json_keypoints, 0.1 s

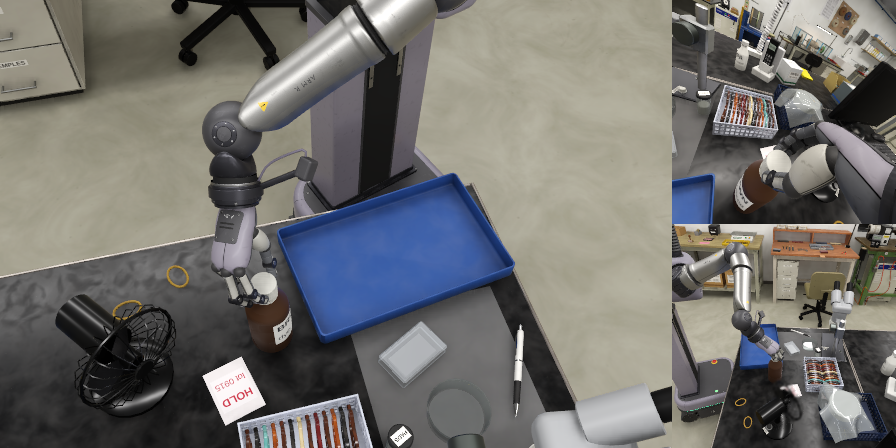R 386 -528 151, 28 21 -94, 56 -83 -2, 25, tips 14 19 104, 20 56 105, 4 58 105, -8 36 47. Camera 781 -684 880, -48 32 -82, 55 84 1
{"arm": {"points": [352.8, -553.0, 264.0, 373.4, -509.6, 151.8, 398.6, -546.7, 151.0], "thumb": [13.6, 19.4, 104.4], "index": [19.7, 55.9, 105.0], "middle": [4.4, 57.8, 105.0], "ring": [-8.4, 36.0, 47.3]}}

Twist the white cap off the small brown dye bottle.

{"arm": {"points": [359.2, -560.3, 256.5, 374.9, -518.4, 144.1, 396.8, -538.6, 143.6], "thumb": [17.4, 54.7, 89.3], "index": [18.0, 38.8, 98.3], "middle": [4.6, 40.2, 97.9], "ring": [-8.4, 35.2, 47.9]}}
